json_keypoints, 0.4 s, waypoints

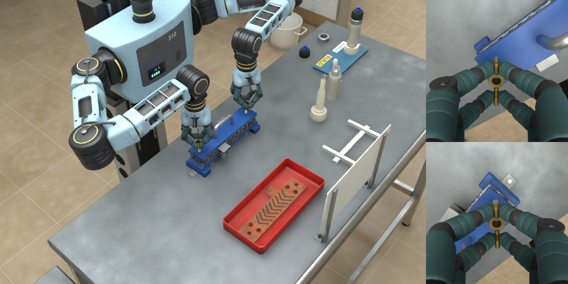R 352 -112 120, 0 0 -100, -75 -67 0, 0, tips 18 -9 130, 19 7 130, -19 9 130, -19 -8 130. L 355 108 121, 0 0 -100, -60 -80 0, 0, tips 18 7 131, 19 -9 132, -19 -9 130, -19 7 131. Base. Camera 1096 -819 1162, -48 50 -72, 75 66 -5
{"right": {"points": [352.8, -111.7, 240.3, 359.9, -105.2, 120.3, 344.9, -118.6, 120.4], "thumb": [18.3, -8.9, 129.8], "index": [18.6, 7.4, 130.4], "middle": [-18.6, 8.5, 130.3], "ring": [-18.6, -7.8, 130.3]}, "left": {"points": [355.6, 108.8, 241.3, 349.4, 100.4, 121.3, 361.4, 116.4, 121.2], "thumb": [18.5, 7.4, 131.0], "index": [18.6, -8.8, 131.5], "middle": [-18.6, -8.9, 130.4], "ring": [-18.6, 7.4, 130.5]}, "base": [0.0, 0.0, 0.000]}

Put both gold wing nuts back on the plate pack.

{"right": {"points": [354.4, -113.1, 236.6, 361.4, -106.6, 116.6, 346.5, -120.0, 116.6], "thumb": [18.4, 3.2, 123.9], "index": [18.6, -13.1, 119.0], "middle": [-18.6, -12.0, 118.7], "ring": [-18.6, 12.1, 119.3]}, "left": {"points": [354.3, 107.5, 237.8, 348.2, 99.0, 117.9, 360.1, 115.0, 117.8], "thumb": [18.5, -7.7, 123.4], "index": [18.6, 15.7, 117.7], "middle": [-18.6, 11.2, 119.0], "ring": [-18.6, -12.8, 119.1]}, "base": [0.1, -0.1, 0.000]}
